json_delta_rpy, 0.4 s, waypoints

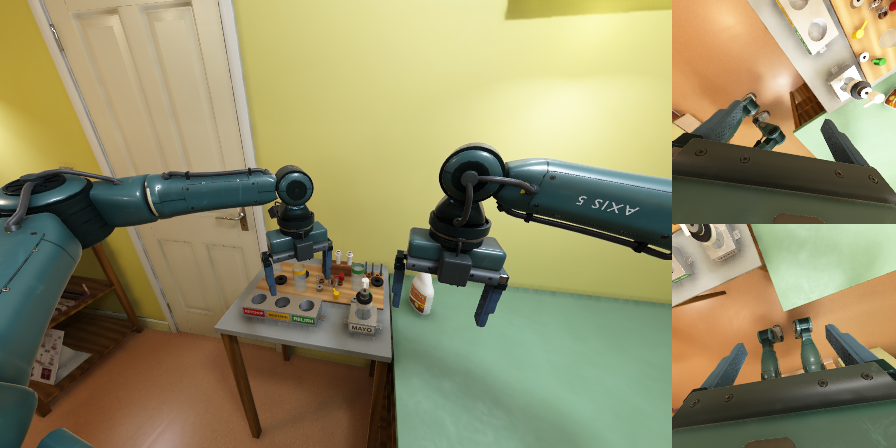R 414 -40 324, 0 0 -100, 0 -100 0, 110. L 461 219 276, 1 0 -100, 71 -71 0, 110. Base. Camera 116 28 587, 86 28 -42, 31 -95 0

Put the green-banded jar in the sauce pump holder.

{"right": {"position": {"x": 0.4, "y": 0.4, "z": -0.2}, "rotation": {"roll": 0.0, "pitch": 0.1, "yaw": 0.0}}, "left": {"position": {"x": 0.4, "y": 0.3, "z": -0.3}, "rotation": {"roll": 0.0, "pitch": 0.1, "yaw": -0.1}}, "base": {"forward": 32.7, "left": 55.3, "turn_left": 1.8}}
